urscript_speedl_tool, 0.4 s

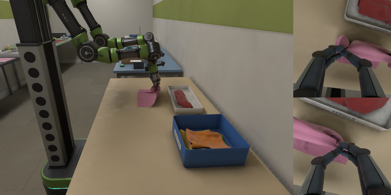R 54 394 1099, 20 98 8, 43 -2 -90, 0, tips 0 -7 145, 12 4 147, -12 4 146. L 59 374 1303, 12 99 1, 18 -1 -98, 0, tips 0 5 145, 12 -5 146, -12 -7 146. Base. Camera 524, 0 40 91, 100 0 0

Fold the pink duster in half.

speedl(in_tool([0.061, 0.028, 0.048, -0.01, -0.06, 0.07]), a=5) # right
rq_move(255) # right
set_thumb([0.000, 0.000, 0.000]) # right
set_index([0.000, 0.000, 0.000]) # right
set_middle([0.000, 0.000, 0.000]) # right
speedl(in_tool([0.082, 0.010, 0.049, 0.01, -0.06, 0.05]), a=5) # left
rq_move(255) # left
set_thumb([0.000, 0.000, 0.000]) # left
set_index([0.000, 0.000, 0.000]) # left
set_middle([0.000, 0.000, 0.000]) # left
set_base([0.000, 0.000, 0.000])
